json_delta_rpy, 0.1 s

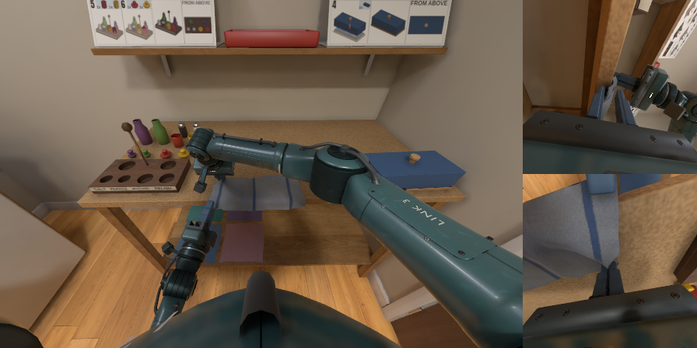R 560 138 61, 42 0 -91, 1 100 0, 2. L 453 156 36, 97 -16 15, -15 1 99, 20. Base. Head 0 41. Camera 113 0 471, 75 0 -66, 0 -100 0

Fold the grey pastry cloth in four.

{"right": {"grip": 0.00}, "left": {"position": {"x": 0.0, "y": -0.1, "z": 0.1}, "rotation": {"roll": 0.3, "pitch": 0.6, "yaw": 0.5}}}
